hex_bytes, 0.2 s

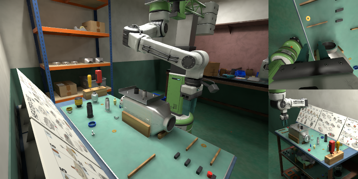R 249 262 521, 0 100 1, -78 1 -63, 34. Base. Camera 407, 1 30 95, 100 -2 0

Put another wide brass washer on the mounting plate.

9C87CD9DD7FE7FA7C5A3F800800800
